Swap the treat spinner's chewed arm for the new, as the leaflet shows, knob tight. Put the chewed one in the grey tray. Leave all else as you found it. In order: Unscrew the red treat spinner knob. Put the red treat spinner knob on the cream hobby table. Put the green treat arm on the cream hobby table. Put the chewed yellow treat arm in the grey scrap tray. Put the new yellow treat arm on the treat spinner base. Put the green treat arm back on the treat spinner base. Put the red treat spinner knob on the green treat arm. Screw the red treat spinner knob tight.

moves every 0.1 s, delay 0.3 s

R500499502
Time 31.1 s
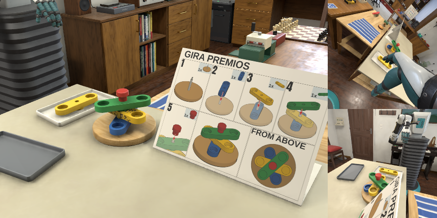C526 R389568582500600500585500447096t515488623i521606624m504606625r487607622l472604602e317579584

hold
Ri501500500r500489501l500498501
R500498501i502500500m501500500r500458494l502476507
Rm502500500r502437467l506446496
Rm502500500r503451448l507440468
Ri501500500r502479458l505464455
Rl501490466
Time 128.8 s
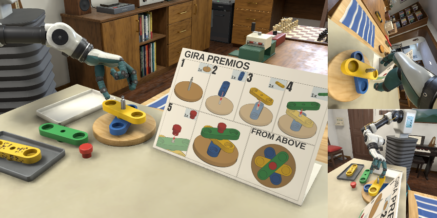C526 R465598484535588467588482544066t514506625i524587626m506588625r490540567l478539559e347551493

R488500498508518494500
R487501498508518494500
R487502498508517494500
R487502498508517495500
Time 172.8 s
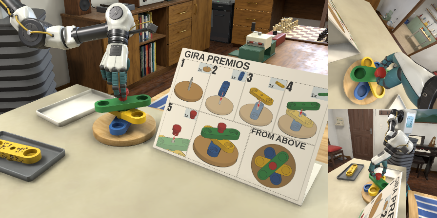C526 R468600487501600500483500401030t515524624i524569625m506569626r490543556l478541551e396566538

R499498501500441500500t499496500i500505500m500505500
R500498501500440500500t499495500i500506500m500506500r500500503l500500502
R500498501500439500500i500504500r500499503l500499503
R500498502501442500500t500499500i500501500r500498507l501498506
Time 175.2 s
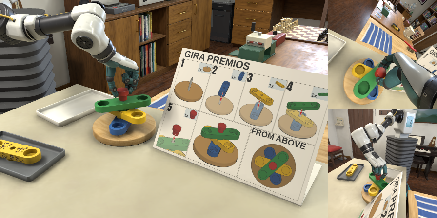C526 R468600487499600500583501556030t515524624i525569625m507569625r490540561l479539555e375556505

R499498501500544500500
R499498501500546500500
R499498501499549500500t503520495m499489496r499501499l500501499
R499498501499553500500
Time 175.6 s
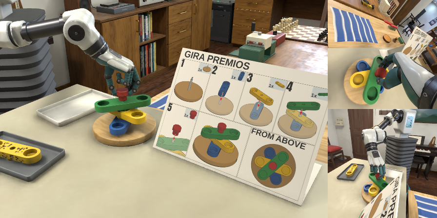C526 R468600487500600500600500501030t514524624i525569625m507570626r490541558l479540553e365561504

R499498501500557500500
R499498501500560500500r500501499l500500499
R498498501500560501500
R498498501499560501500
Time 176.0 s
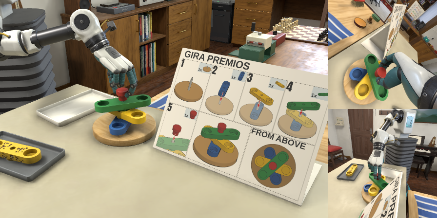C526 R468600487501600501570500428030t515524624i524569625m506569625r490542557l478542552e373572519

R498497501499555501500
R498497501499538501500
R498497501500514501500t501514497i499493499m500493498
R498497501500482500500t500504499i500498499m500498499
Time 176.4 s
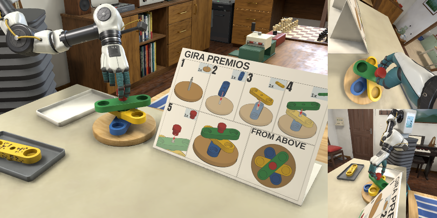C526 R468600487501600500504500400030t516524624i524569625m506569625r490543556l478542551e392569536

R498498501500457500500t500499500i500501500m500501500
R498498501500445500500t500497500i500503500m500503500
R499498501500440500500t499495500i500505500m500505500r500500501
R500498501500440500500t499494500i499506500m500506500r500497503l500499501
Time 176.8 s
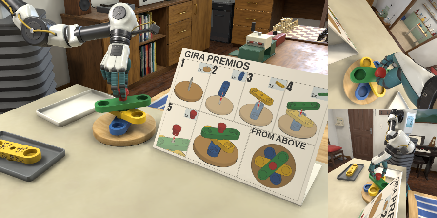C526 R468600487500600500499500400032t517523625i525570625m506570625r490543556l478542551e389571534

R500498501500439500500t499497500i499503500m500504500r500498506l501498505
R500497502501443499500m500501500r500499504l501499504
R499497502501447499500r500500503l501498504
R499497502501450499500r500500502l500499505
